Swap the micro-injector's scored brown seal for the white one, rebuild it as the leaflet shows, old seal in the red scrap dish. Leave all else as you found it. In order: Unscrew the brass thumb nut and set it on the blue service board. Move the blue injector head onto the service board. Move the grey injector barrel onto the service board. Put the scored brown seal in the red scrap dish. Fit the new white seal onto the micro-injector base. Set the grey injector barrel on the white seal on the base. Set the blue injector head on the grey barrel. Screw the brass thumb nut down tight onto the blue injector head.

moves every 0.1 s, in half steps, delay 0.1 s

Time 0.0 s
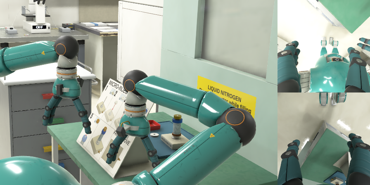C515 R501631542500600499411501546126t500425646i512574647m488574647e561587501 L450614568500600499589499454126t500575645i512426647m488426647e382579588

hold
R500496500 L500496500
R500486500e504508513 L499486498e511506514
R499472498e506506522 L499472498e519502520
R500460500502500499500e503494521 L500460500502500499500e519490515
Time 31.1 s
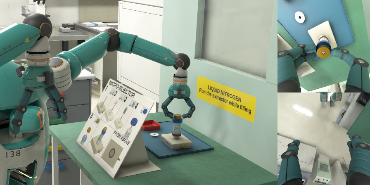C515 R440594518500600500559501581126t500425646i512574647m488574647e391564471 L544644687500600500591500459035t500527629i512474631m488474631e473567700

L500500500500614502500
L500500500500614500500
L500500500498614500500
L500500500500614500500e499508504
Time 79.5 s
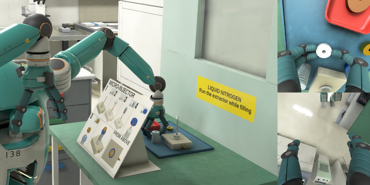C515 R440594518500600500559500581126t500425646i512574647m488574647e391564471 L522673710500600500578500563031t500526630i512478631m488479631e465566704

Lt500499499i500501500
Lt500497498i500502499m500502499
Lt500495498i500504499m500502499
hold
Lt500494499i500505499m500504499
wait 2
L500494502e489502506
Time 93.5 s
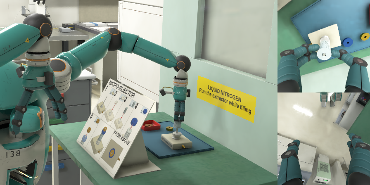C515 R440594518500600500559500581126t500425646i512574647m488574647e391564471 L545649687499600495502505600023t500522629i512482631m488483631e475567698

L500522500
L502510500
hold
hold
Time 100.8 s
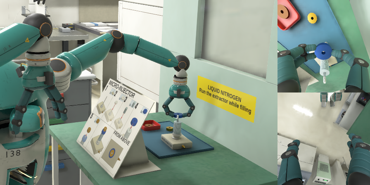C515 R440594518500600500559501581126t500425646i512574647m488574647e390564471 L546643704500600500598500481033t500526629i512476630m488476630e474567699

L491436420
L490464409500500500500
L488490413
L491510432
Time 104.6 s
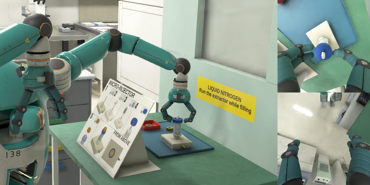C515 R440594518500600500559501581126t500425646i512574647m488574647e391564471 L544648688500600501598500481047t500533629i512468630m488468630e474567698

L500460500498498500500t500500501
L498454502t500498501i500502500m500502500
L496468514498490500500t500497500i500503500m500503500
L495492532498476500500t500499500i500501500m500501500
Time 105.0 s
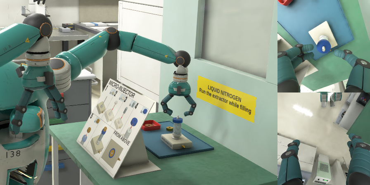C515 R440594518500600500559500581126t500425646i512574647m488574647e391564471 L544640688500600500599500484045t500532630i512470630m488469630e472566700

L494516552500460500500t500496498i500504499m500504499
L493532570500446500500t500498500i500501500m500501500
L491544580500438500500t500496499i500502499m500502499
L489548583500434500500t500500501i500500501m500500501
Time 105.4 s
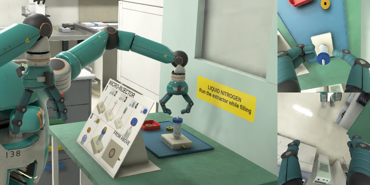C515 R440594518500600500559500581126t500425646i512574647m488574647e391564471 L542647705500600500596500527039t500528629i512472630m488472630e471566700

L489552583500430500500
L491554582500430500500
L492554578500434500500
L493550572500438500500
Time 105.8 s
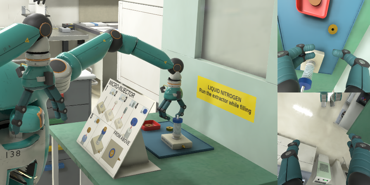C515 R440594518500600500559500581126t500425646i512574647m488574647e391564471 L540657720500600499575501566040t500529630i512472631m488471631e475569699

L495544558502448498500
L496534538502464498500
L497520520500480500500
L499508508500492500500
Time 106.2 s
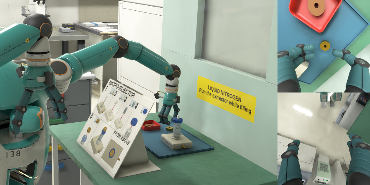C515 R440594518500600500559500581126t500425646i512574647m488574647e391564471 L539665730500600500552500586040t500529630i512472631m488471631e480574696

hold
hold
hold
L503512496
L505524497
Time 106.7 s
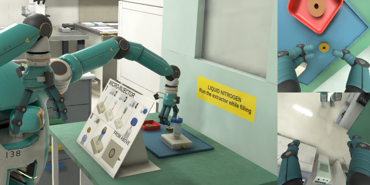C515 R440594518500600500559500581126t500425646i512574647m488574647e391564471 L539666729500600500552500586040t500529630i512472631m488471631e481575696

L505532497
L500530498
L500524500
L500516502
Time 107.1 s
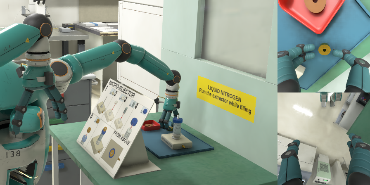C515 R440594518500600500559501581126t500425646i512574647m488574647e391564471 L540671729500600500552500586040t500529630i512472631m488471631e483578695

L500508500
hold
hold
Lt500496500i500505500m500505500
Lt500495500
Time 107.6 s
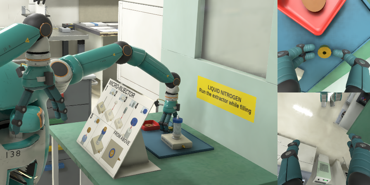C515 R440594518500600500559501581126t500425646i512574647m488574647e391564471 L540673729500600500552500586037t500528630i512473631m488473631e484579695

Li500505500m500505500
Lt500497500i500505500m500505500
Lt500503500i500505500m500505500
Li500505500m500505500
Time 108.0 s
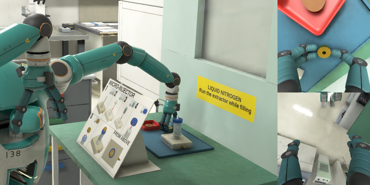C515 R440594518500600500559501581126t500425646i512574647m488574647e391564471 L540673729500600500552500586029t500526630i512479631m488479631e483579695

Li500505500m500505500
Li500505500m500505500
Li500505500m500505500
Li500505500m500505500
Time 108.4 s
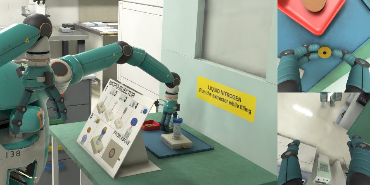C515 R440594518500600500559500581126t500425646i512574647m488574647e391564471 L540673729500600500552500586027t500528630i512484631m488484631e483579695

Li500506500m500506500
Lt500496499i500501499m500501499
Lt500493499i500501499m500501499
Lt500491498i500502498m500502498
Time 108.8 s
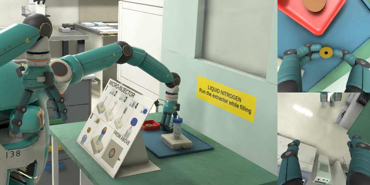C515 R440594518500600500559501581126t500425646i512574647m488574647e391564471 L540673729500600500552500586025t500527630i512486631m488486631e483579695

Lt500491497i500504497m500504497
Lt500493497m500505497
Lt500492497i500506497m500507497
hold
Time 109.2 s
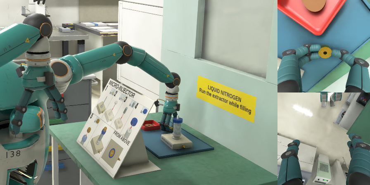C515 R440594518500600500559501581126t500425646i512574647m488574647e391564471 L540673729500600500552500586022t500525630i512486631m488485631e484579695

hold
L500492500
L500484500500498500500
L501468496500494500500
L502454490500488500500
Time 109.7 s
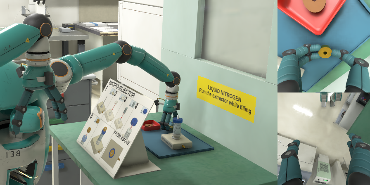C515 R440594518500600500559501581126t500425646i512574647m488574647e391564471 L540669729500600500550500587022t500525630i512486631m488485631e482576695

L505438479500482500500
L510426463500478500500
L512422449500474500500
L514424439500474502500
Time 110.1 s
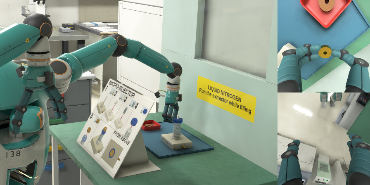C515 R440594518500600500559501581126t500425646i512574647m488574647e391564471 L542655721501600500536500593022t500525630i512486631m488485631e476569698

L517432432500474502500
L520438428500472500500
L520448422500472500500
L521456418500474502500
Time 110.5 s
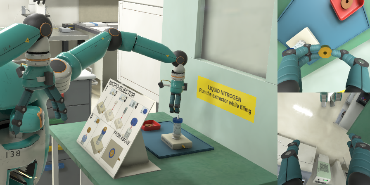C515 R440594518500600500559501581126t500425646i512574647m488574647e391564471 L546641706501600500517500599022t500525630i512486631m488485631e473566699

L523472417500476502500
L522486423500478500500
L516498440500484500500
L510504461498488500500
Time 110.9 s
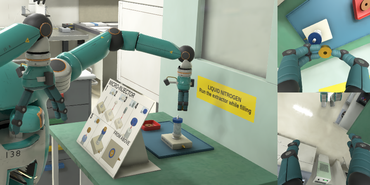C515 R440594518500600500559501581126t500425646i512574647m488574647e391564471 L550637691500600500503500600022t500525630i512486631m488485631e477567697

L505504481
L501502494
hold
hold
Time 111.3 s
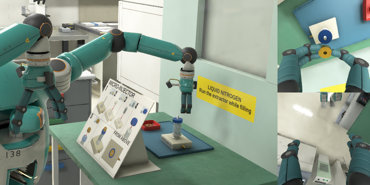C515 R440594518500600500559501581126t500425646i512574647m488574647e391564471 L551638687500600500499500600022t500525630i512486631m488485631e478567696

L486502500
L472506500
L469508501
L476510500
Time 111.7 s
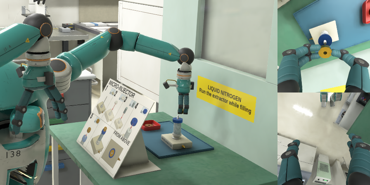C515 R440594518500600500559500581126t500425646i512574647m488574647e391564471 L546639687500600500499500600022t500525630i512486631m488485631e474565698

L488512498
L496512499
L500512500
L500510500
